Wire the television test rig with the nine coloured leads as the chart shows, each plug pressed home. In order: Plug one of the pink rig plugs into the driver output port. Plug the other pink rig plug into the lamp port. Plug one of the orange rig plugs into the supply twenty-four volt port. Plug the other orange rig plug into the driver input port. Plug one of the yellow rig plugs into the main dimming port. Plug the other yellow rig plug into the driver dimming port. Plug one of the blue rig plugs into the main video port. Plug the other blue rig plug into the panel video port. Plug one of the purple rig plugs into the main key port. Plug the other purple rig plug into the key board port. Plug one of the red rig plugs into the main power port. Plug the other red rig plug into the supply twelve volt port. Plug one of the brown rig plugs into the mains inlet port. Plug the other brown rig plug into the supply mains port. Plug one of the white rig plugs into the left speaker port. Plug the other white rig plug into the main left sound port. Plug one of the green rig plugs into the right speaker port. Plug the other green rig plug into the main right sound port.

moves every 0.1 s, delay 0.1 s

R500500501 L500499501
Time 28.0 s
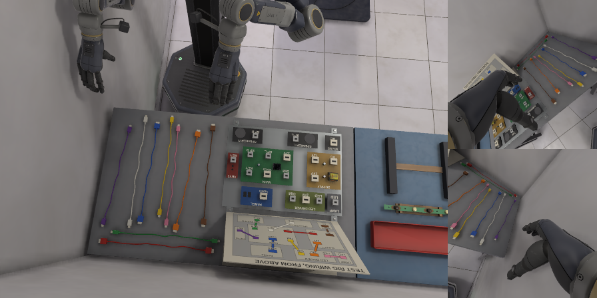C576 R404735371500600500474500403096t515488623i521606624m504606625r487607622l472604602e407738451 L497718356500600500526500597096t515512623i521394624m504394625r487393622l472396602e564712406

R500502501 L500502501
R500508501e500509499 L499509502e500509499
R499516502e499518499 L499516502e500517498
R499523501e500522501 L500522501e499523501
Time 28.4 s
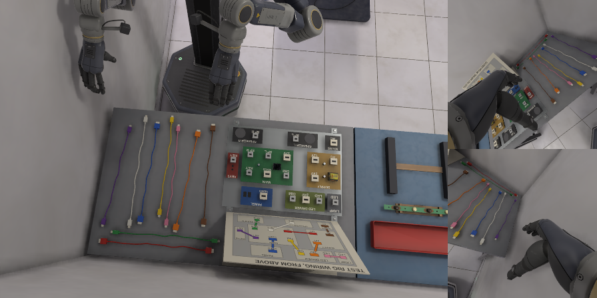C576 R404738371500600501474500403096t515488623i521606624m504606625r487607622l472604602e407740451 L497722357500600500526500597096t515512623i521394624m504394625r487393622l472396602e564714406

R500524501e501521503 L500524501e499524504
R500522502e501520502 L500522501e500522502
R500520502e500520500 L500520501e500520500
R500519501e500520499 L500519501e500519499
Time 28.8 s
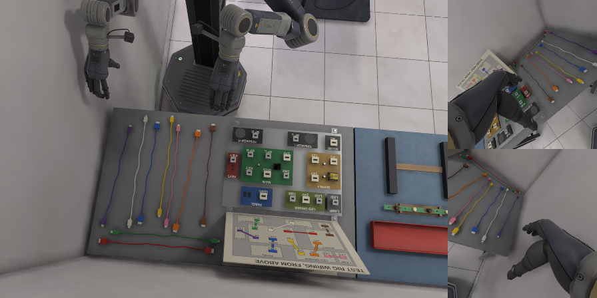C576 R404748371500600501474500403096t515488623i521606624m504606625r487607622l472604602e408749452 L497732356500600500526500597096t515512623i521394624m504394625r487393622l472396602e563724407

R499517501e499519497 L500517502e500518497
R499511501e498517494 L499511501e500513494
L499503501
hold
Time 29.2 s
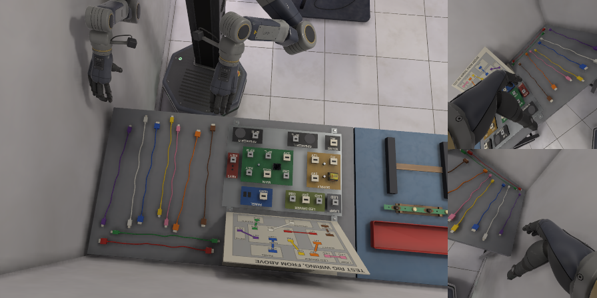C576 R404755371500600501474501403096t515488623i521606624m504606625r487607622l472604602e407758451 L497738356500600500526500597096t515512623i521394624m504394625r487393622l472396602e564732406

R500499501
hold
hold
hold
Li499500500m500513500r500505501
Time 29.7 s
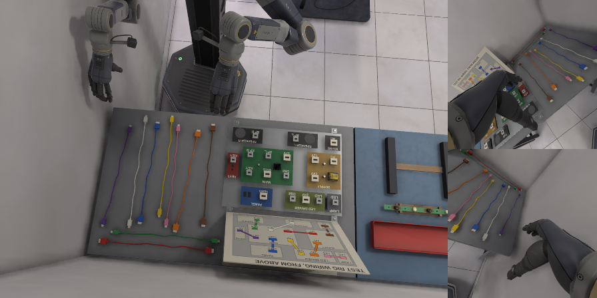C576 R404755371500600500474500403096t515488623i521606624m504606625r487607622l472604602e407758451 L497738356500600500526500597096t515512623i521394624m504394625r487393622l472396602e564732406

Li497500500m500539491r500528499l501515506
Li495500500m501556468r501560478l505546502
Li495500500m502546454r502558452l507563477
Lm502522461r504533448l506546454
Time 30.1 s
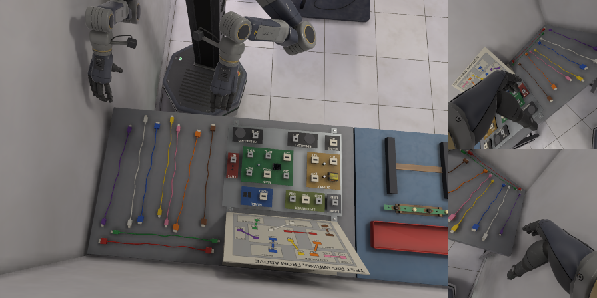C576 R404755371500600501474500403096t515488623i521606624m504606625r487607622l472604602e407758451 L497738356500600500526500597082t515512623i518395624m504435614r486427619l473416609e564732406

Lr502507467l503517460
Lm500501493l501500479
Lm500500498r500500498
Lr500500499l501500497
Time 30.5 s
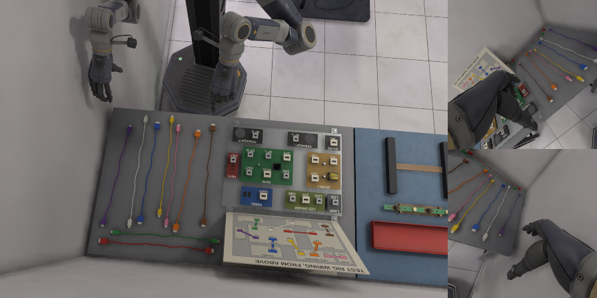C576 R404755371500600500474500403096t515488623i521606624m504606625r487607622l472604602e407758451 L497738356500600500526500597072t515512623i515395624m506456575r490460567l478461563e564732406

Ri499500500m500490500r500497501 Ll500500498
Ri497500500m500466493r500476499l501488505
Ri495500500m501445471r501442481l505457504
Ri495500500m502452457r502441455l507438480
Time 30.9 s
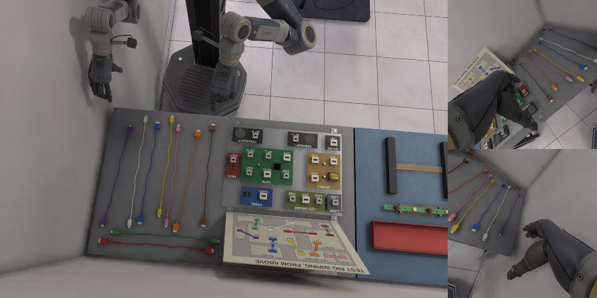C576 R404755371500600500474500403091t515488623i519606624m504582622r487590622l473596606e407758451 L497738356500600500526500597072t515512623i515395624m506456574r490460566l479461560e564732406

Rm501474462r503463450l505451456
Rl503479459
Rm501498493r501499489l501498478
Rm501500495l500501492
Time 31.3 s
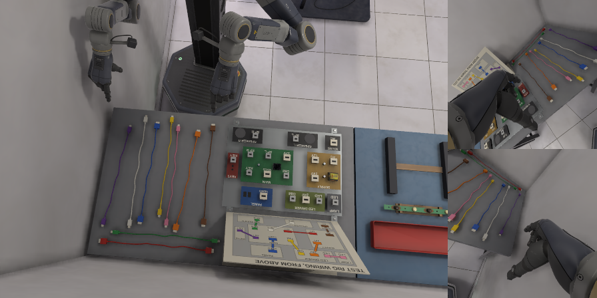C576 R404755371500600500474500403072t515488623i515605624m506544579r490540571l479538566e407758451 L497738356500600500526500597072t515512623i515395624m506456574r490460566l479461560e564732406

Rr500500498
Rr500501496l500500497
hold
R502501500500501501500t500506502i500488502 L501501498t500494502i500512502
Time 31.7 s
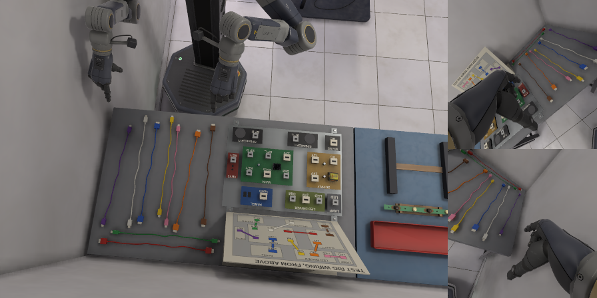C576 R404755371500600500474500403072t515488623i515605624m507544575r490540567l479539560e407758451 L497738356500600500526500597072t515512623i515395624m506456574r490460566l479461560e564732406

R509504498501502502500t500512502i500483502 L503505491500498500500t500488502i500517502
R518509495502504504500t500511501i500485501 L506511481500495500500t500489501i500515501
R530516490504507507500t500511500i500489500 L509517468499492499500t500489500i500511500
R539520486505509509500t500509500i500489500 L511522459499491499500t500491499i500511500
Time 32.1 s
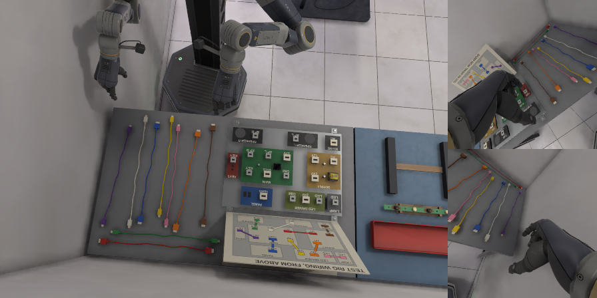C576 R409758369495600503469501405052t515499625i515588626m507544575r490540566l479539559e408758450 L499742350500600500521500598051t515501625i515412626m506456574r490460566l479461560e563733406

R542522485506510511500t500510500i500489500 L512523456500490499500t500490500i500511500e496500494
R542522485506510511500t500510500i500489500 L512521461499491499500t500489500i500511500e496498493
R542522485505510510500t500509500 L508515471499493500500t500489500
R542522486505510510500t500509500i500494500 L505509483499496500500t500490500i500506500
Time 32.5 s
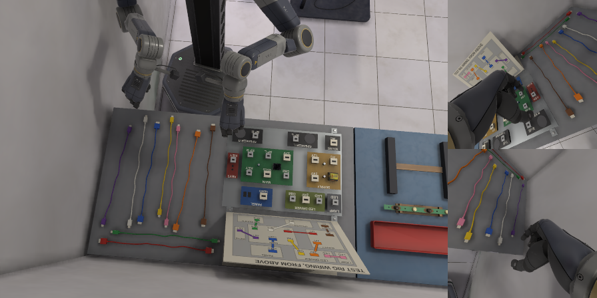C576 R428768362480597514454503411033t515511625i515575626m507544575r490540566l479539559e412755439 L505752332502600501507499600032t515488625i515425626m506456574r490460566l479461560e561733404

R543522486506510510500t500509500i500496500 L502503494t500491500i500505500
R541521486505509510500t500505500i500499500 L500499500499499500500t500499499i500505499
R535519487504508508500t500507499i501489498m500500499r500500499l500501499 Lt501486497i502517496m500500498r500500498l500500498
R530518489504508507500t500502500i500499500m499500500r499500500l500501500 Lt500496500i499500500m500500499r499500500l501500500
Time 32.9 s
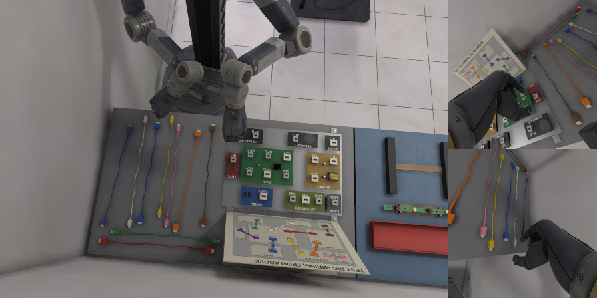C576 R446777356467591525442501419022t515520625i515571626m507544575r490540566l479539559e425745425 L506753328501600500504500600020t515480624i515432625m506456574r490460566l478461560e560733403

R524514492504506506500t500506499i500494499 Lt501490498i501508498m500500499r500500499l501500499
R518510494503504504500t500501500i499504501l500500501 Lt499503501i499492501m500500501r500500501l500500501
R510506497501503502500t500501500 Li499494501r500500501
hold
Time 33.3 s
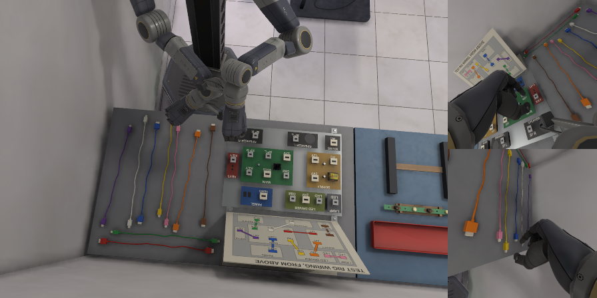C576 R456783353462587533434500424015t515525624i515567625m506544574r490540566l478539560e440733416 L506753328501600500504500600011t516472623i516436624m506456574r490460565l479461559e560733403

hold
R498500502
hold
hold
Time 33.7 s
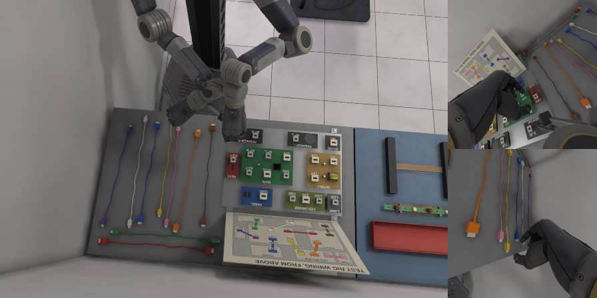C576 R456783353463587533434500425017t515524624i515569626m506544575r490540566l478539560e442732416 L506753328501600500504500600017t515476624i515431625m506456574r490460566l478461560e560733403

R498499503 L499499502
hold
hold
hold
hold
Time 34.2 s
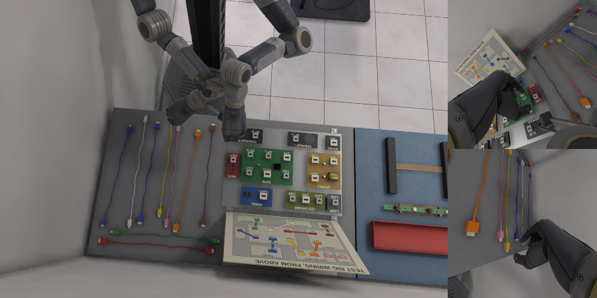C576 R456783353463587533434500425017t515524624i515569626m506544575r490540566l478539560e441732416 L506753329501600500504500600017t515476624i515431625m506456574r490460566l478461560e560733403

B500501499
B500505494
B501512486
B501519476
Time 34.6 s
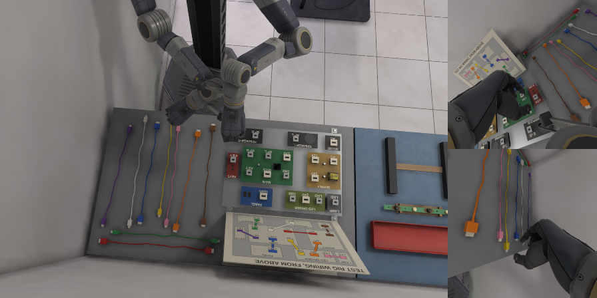C576 R456783353463587533433500426017t515524624i515569626m506544575r490540566l478539560e442732416 L505753328502600500506500600017t515476624i515431625m506456574r490460566l478461560e560733402

L502500500 B502526468
B502533460
B503540453
B504545446
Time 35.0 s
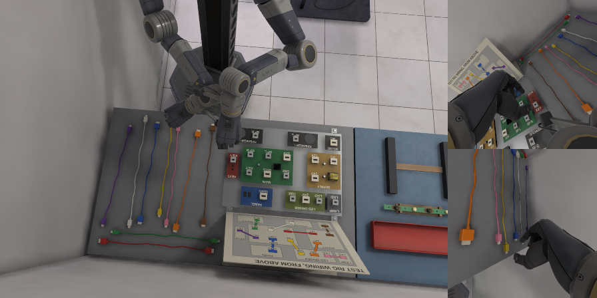C576 R455783351467587537425500433017t515524624i515569626m506544575r490540566l478539560e447732415 L501753321502600500516500599017t515476624i515431625m506456574r490460566l478461560e564733390

B505549440
B505553435
B505556431
R500500501 B506558428
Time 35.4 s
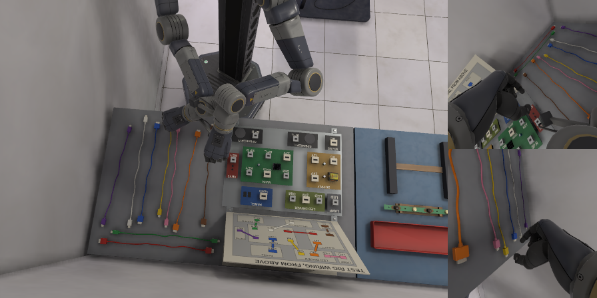C576 R453783347475587543414500449017t515524624i515569626m506544575r490540566l478539560e457732412 L492753309501600500535500594017t515476624i515431625m506456574r490460566l478461560e567733366

B506560427
B506561426
B506560426
B507559428
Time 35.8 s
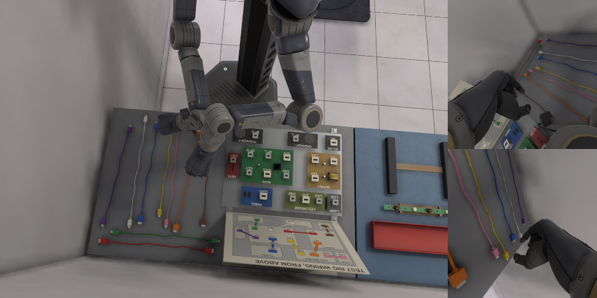C576 R449783344485587547405500470017t515524624i515569626m506544575r490540566l478539560e468732407 L479753298501600499555500583017t515476624i515431625m506456574r490460566l478461560e565733337

B506557431
B505554435
B504550439
B504545445
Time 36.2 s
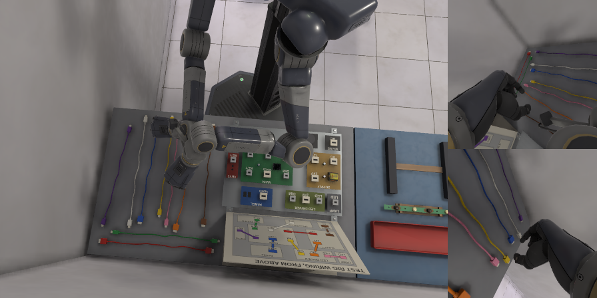C576 R445783341495587550400500490017t515524624i515569626m506544575r490540566l478539560e476732399 L464753290501600499572500570017t515476624i515431625m506456574r490460566l478461560e556733310

B504539451
B503533459
B502527467
B501521475
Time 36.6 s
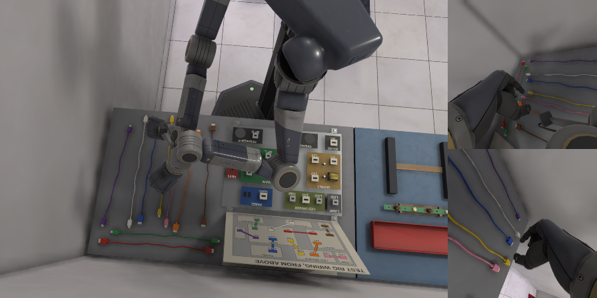C576 R442783340502587550400500505017t515524624i515569626m506544575r490540566l478539560e481732392 L454753287501600499581500559017t515476624i515431625m506456574r490460566l478461560e546733292

B500514484
B500506493
hold
hold
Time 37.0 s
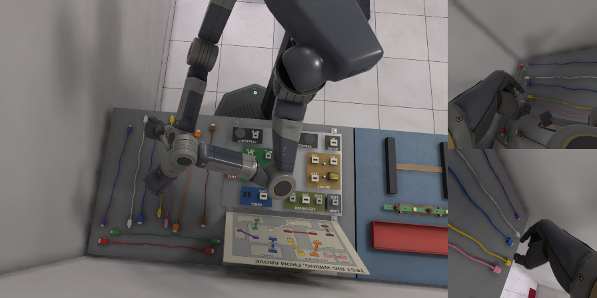C576 R441783340504587550400500509017t515524624i515569626m506544575r490540566l478539560e483733390 L451753286501600499583500556017t515476624i515431625m506456574r490460566l478461560e543733286

hold
hold
hold
hold
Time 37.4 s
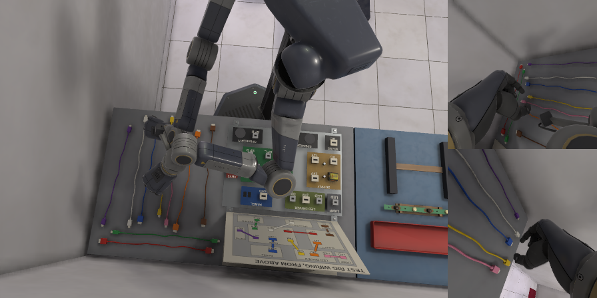C576 R441783341504587550400500509017t515524624i515569626m506544575r490540566l478539560e483732390 L451753286501600499583500556017t515476624i515431625m506456574r490460566l478461560e543733286

hold
hold
hold
R508499503
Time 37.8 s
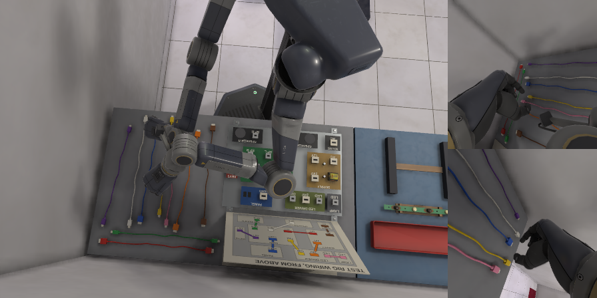C576 R441783340504587550400500509017t515524624i515569626m506544575r490540566l478539560e483732390 L451753286501600499583500556017t515476624i515431625m506456574r490460566l478461560e543733286

R518498505500501500500
R528499508
R532503510501501500500
R525512508
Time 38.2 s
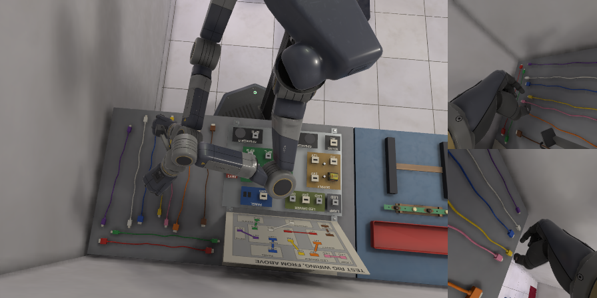C576 R450783343505587550400500510017t515524624i515569626m506544575r490540566l478539560e485736392 L451753286501600499583500556017t515476624i515431625m506456574r490460566l478461560e543733286

R515520505501501500500
R507520503
R502514501
R500506501
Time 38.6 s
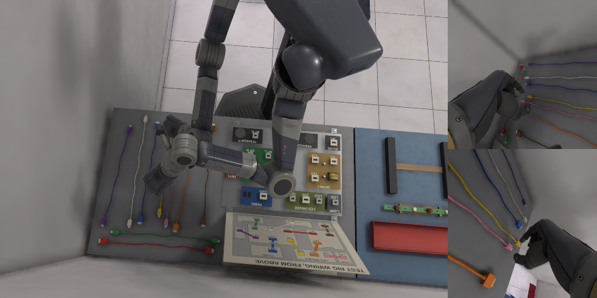C576 R456791344505586551401500511017t515524624i515569626m506544575r490540566l478539560e489739394 L451753286501600499583500556017t515476624i515431625m506456574r490460566l478461560e543733286

hold
hold
hold
hold
R500499500
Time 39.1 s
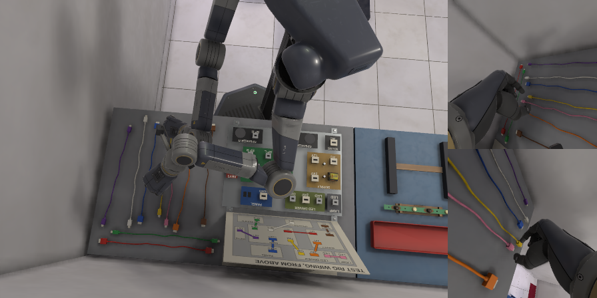C576 R456792344505586551401500511017t515524624i515569626m506544575r490540566l478539560e489739393 L451753286501600499583500556017t515476624i515431625m506456574r490460566l478461560e543733286

hold
hold
hold
R501509502t500505500i500494500
R501518502499499500500
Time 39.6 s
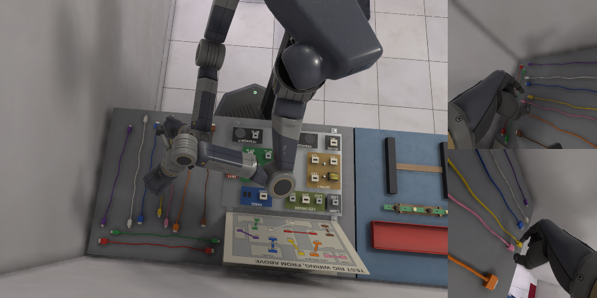C576 R456792344505586551401500511017t515524624i515569626m506544575r490540566l478539560e489739393 L451753286501600499583500556017t515476624i515431625m506456574r490460566l478461560e543733286

R501518502t500505500i501493500
R501513501500499500500t500505500i501493500
R501506501500499500500i501493500
Rt500504500i501493500
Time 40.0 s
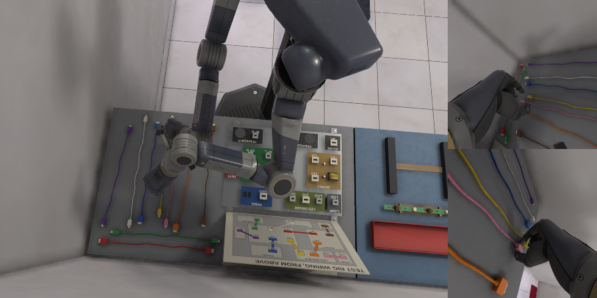C576 R456799344505586551400500509007t515530624i516561626m506544574r490540566l478539560e491739393 L451753286501600499583500556017t515476624i515431625m506456574r490460566l478461560e543733286

Rt499505500i501491499
Rt500501500
Rt501506498i502489496m501500499r501500499l501500499
R501501502t501511496i502485494m501500497r500500497l501500497
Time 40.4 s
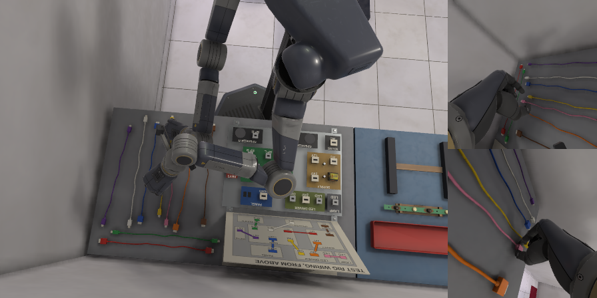C576 R455799344504586551400499509003t515533625i515559627m506544574r490540566l478539560e491739393 L451753286501600499583500556017t515476624i515431625m506456574r490460566l478461560e543733286

R501493501t501515495i503482493r500500497
R501483499t501515495m500500497r500500497l501500497
R500471497499499499500t501511497i502489496m500500497r500500497l501500498
R500464496498497499500t501507498i501492497m500500497l500500498
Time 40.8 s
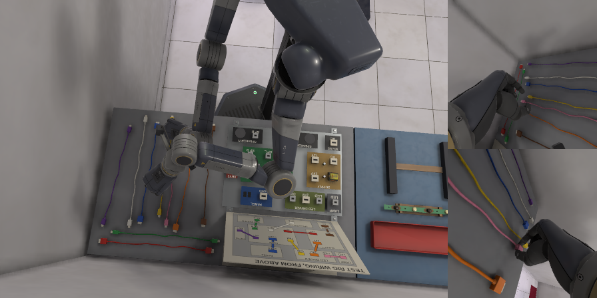C576 R456796344505586550400500509002t515533624i516556626m507544571r490540563l479539557e490739393 L451753286501600499583500556017t515476624i515431625m506456574r490460566l478461560e543733286

R500471496495493498500t501508498m500500497r500500497l500500498
R500482496493489496500t501510497i502490497m500500497l500500498 L501500501
R500489496492487495500t501511496i502488496m500500497r500501497l500501498 L500503498498502499500
R499492495491487495500t501510497i502489497m500500497l500501498 L500507494495505499500
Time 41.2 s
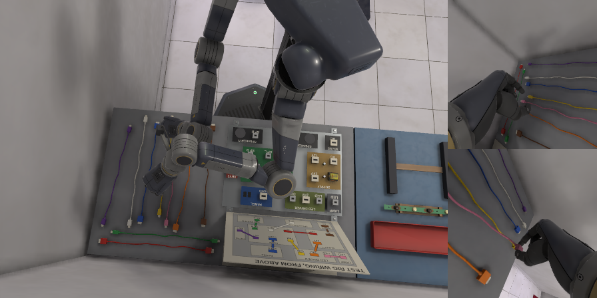C576 R455784341503589545400504498003t515533624i516557626m507544568r490540560l479539554e488741397 L451753286501600499583500556017t515476624i515431625m506456574r490460566l478461560e543733286

R499494495491486495500t501507498i501491497m500500497 L500512488491508498500
R500494496490486495500m500500499r500501499l500501499 L500516484488511497500
R500494496490486495500l500501500 L500518482487512497500
R499494496490486495500 L500519482487512497500
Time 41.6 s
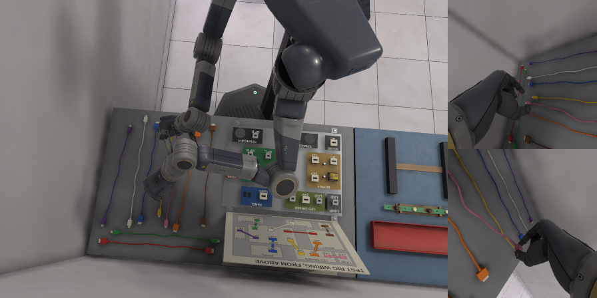C576 R455781338502595532403510476003t515533624i516557626m507544564r490541558l478541552e487746405 L451758280504599486589503545017t515476624i515431625m506456574r490460566l478461560e546733286

R499493496490486495500 L499520482487512497500e510497498
R499493496490486495500 L499520482486512497500e510497497
R499494496491486494500 L500519482486513497500e510498498
R499494496491486494500 L500519482487513497500e509498499
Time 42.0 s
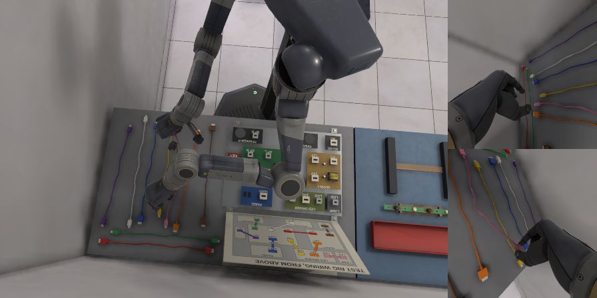C576 R454779335505598518412513454003t515533624i516557626m507544565r490542557l478541552e486750412 L450767271505594466596505527017t515476624i515431625m506456574r490460566l478461560e550732285

R499494495490486495500 L500519481487512498500e508497498
R499494495490486495500 L501520482487512498500
R499494496490486495500 L501521483487512497500
R498494496490486495500 L500522484488511497500
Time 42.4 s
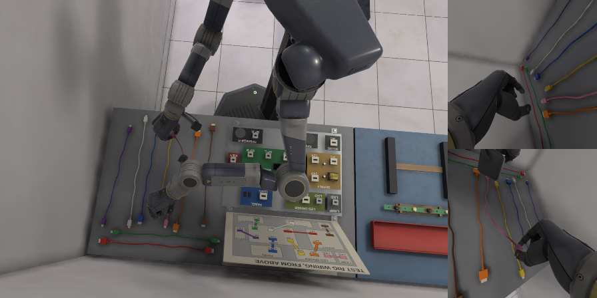C576 R454776332511599506426512434003t516533624i516557626m507544565r490542557l478541552e486752417 L450776261500585447600504506017t515476624i515431625m506456574r490460566l478461560e554731285

R498495496490486495500 L500525488491508498500
R499494496490486494500 L501528494495505499500
R499494495490486494500 L501524499
R498495495491487495500 L501516501
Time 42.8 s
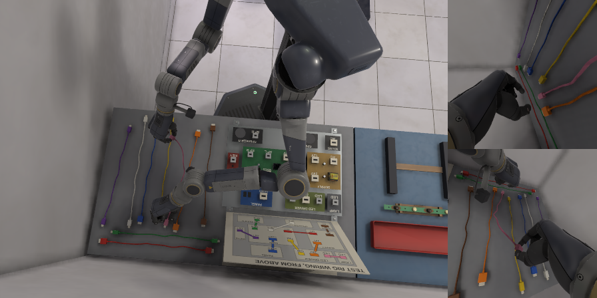C576 R454774329519598495443507418003t516533624i516557626m507544565r490542557l478541552e485753420 L450788255496577436600500493017t515476624i515431625m506456574r490460566l478461560e554733286

R499496497493490497500 L500507501
R500497499495494498500
R500498501497497498500 L501499501
hold
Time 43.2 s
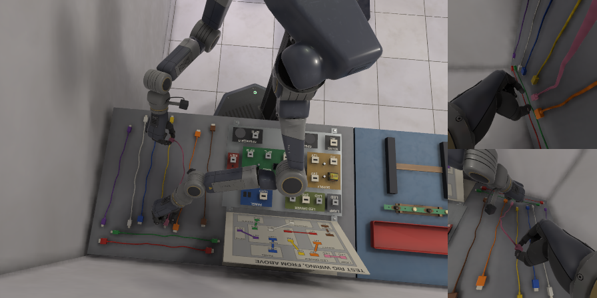C576 R453772326526596488457500410003t516533624i516557626m507544565r490542557l478541552e484753420 L450792255496577436600500493017t515476624i515431625m506456574r490460566l478461560e554735288

hold
hold
hold
hold
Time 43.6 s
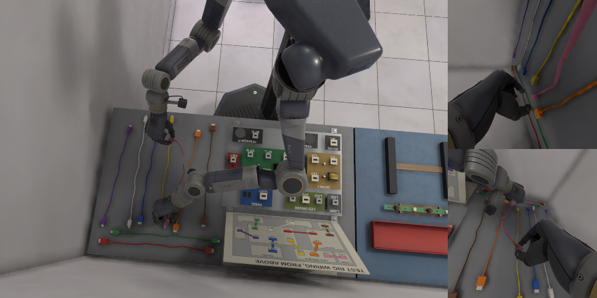C576 R453772326527595487458500409003t516533624i516557626m507544565r490542557l478541552e483753421 L450792255496577436600500493017t515476624i515431625m506456574r490460566l478461560e554735288

Rt501508498i501492498 L501508500497506501500t500498500i500503500
L502516499495513502500t500495500i500505500
L503516500494515501500i500505500
L503512501495513501500t500496500i500505500
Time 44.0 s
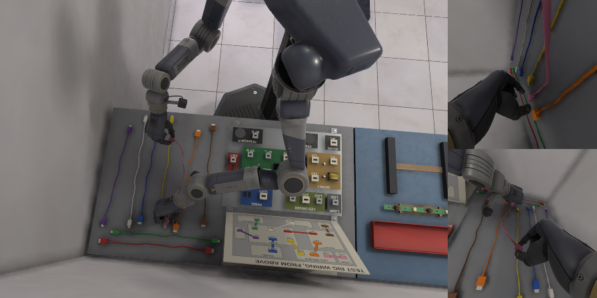C576 R453772326527595487457500409003t516533624i516557626m507544565r490542557l478541552e483753421 L450796254489574434599501484014t515474624i515433625m506456574r490460566l478461560e556735288

L502507502497508501500t500497500i501505500
Lt500497500i501505500
Lt500497500i501506500
Lt500496500i501506500
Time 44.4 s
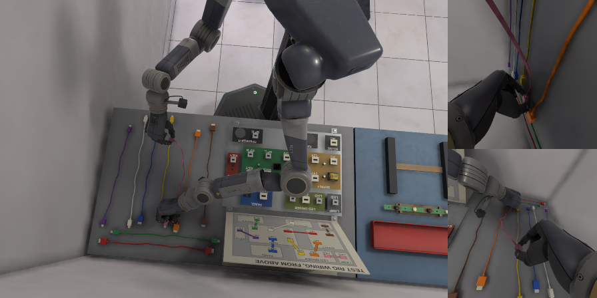C576 R453772326527595487457500409003t516533624i516557627m507544565r490542557l478541552e483753421 L450799254479571432596500471007t515469624i516438626m506456574r490460566l478461560e557734288

Lt500496500i501507499
L501498500t500499500i500504499
R498498505499503500500 L501492503t500495498i501509497m500500499r500500499l501500499
R494497511499506500500 L501483507t501489496i502513495m500500497r500500497l501500497
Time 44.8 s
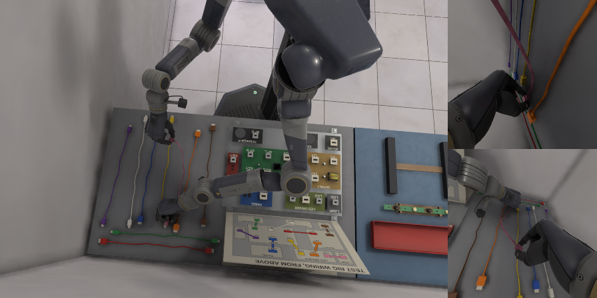C576 R453772326527595487457500410003t516533624i516557627m507544565r490542557l478541552e483753421 L450799254479571432596500471003t515467625i516441626m506456574r490460566l478461560e557734287

R488496520498511500500 L500471512501500500500t501492497i501508497
R484494526497515499500 L499464517502498501500t501493498i501506498m500500497r500500497l501500497e504486490
R483493529496517499500 L496469522504495503500m500500497r500500497l501500498
R482493529496517499500 L491478525507492505500m500500497l500500498
